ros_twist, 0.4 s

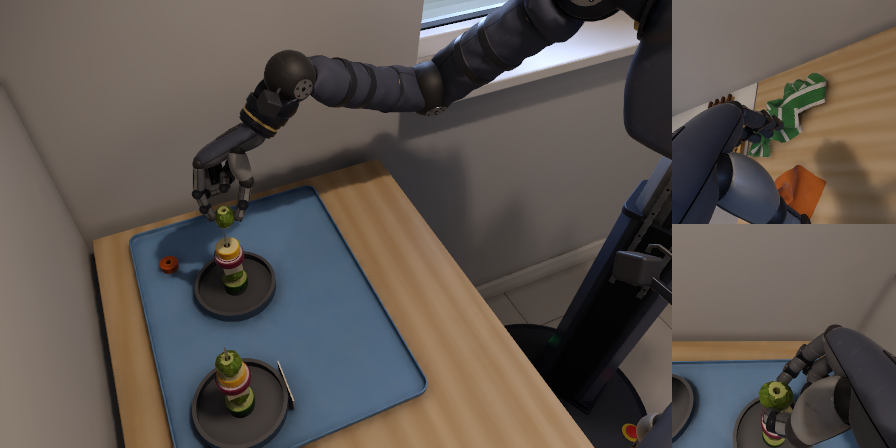R 531 -506 1065, 35 32 -88, 67 -74 0, 13, tips 15 26 124, 16 65 125, 7 44 65, -10 42 57, -22 41 52. L 574 79 1146, 0 0 -100, -100 0 0, 96, tips 15 12 123, 21 -106 124, 4 -106 125, -13 -107 122, -28 -104 102. Base. Camera 836 -7 1642, -51 -45 -73, -67 74 0

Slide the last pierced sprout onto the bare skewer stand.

right_twist: {linear: {x: -0.001, y: -0.029, z: 0.008}, angular: {x: 0.00, y: 0.00, z: 0.00}}
right_gripper: {position: 0.000}
right_thumb: {thumb_x: 0.000, thumb_y: 0.000, thumb_z: 0.000}
right_index: {index_x: 0.000, index_y: 0.000, index_z: 0.000}
right_middle: {middle_x: 0.000, middle_y: 0.000, middle_z: 0.000}
right_ring: {ring_x: 0.000, ring_y: 0.000, ring_z: 0.000}
right_little: {little_x: 0.000, little_y: 0.000, little_z: 0.000}
left_twist: {linear: {x: 0.000, y: 0.000, z: 0.000}, angular: {x: 0.00, y: 0.00, z: 0.00}}
left_gripper: {position: 0.096}
left_thumb: {thumb_x: 0.000, thumb_y: 0.000, thumb_z: 0.000}
left_index: {index_x: 0.000, index_y: 0.000, index_z: 0.000}
left_middle: {middle_x: 0.000, middle_y: 0.000, middle_z: 0.000}
left_ring: {ring_x: 0.000, ring_y: 0.000, ring_z: 0.000}
left_little: {little_x: 0.000, little_y: 0.000, little_z: 0.000}
cmd_vel: {linear: {x: 0.000, y: 0.000}, angular: {z: 0.000}}
